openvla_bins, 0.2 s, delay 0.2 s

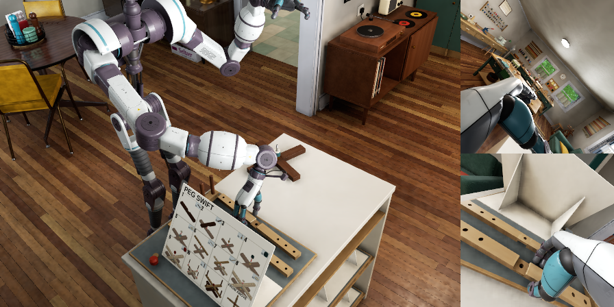R 73 246 1729, 5 77 63, -75 45 -49, 44, tips 22 25 153, 33 91 154, 9 90 154. L 262 -609 1922, 3 72 -69, -100 7 4, 119, tips 21 14 152, 30 -130 154, 6 -130 154. Base. Camera 1329, -6 -77 -64

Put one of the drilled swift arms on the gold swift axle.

128 128 128 128 128 128 68 128 130 128 128 127 128 128 126 128 128 128 128 128 128 128 255 128 128 128 128 128 128 128 128 128 128 128 128
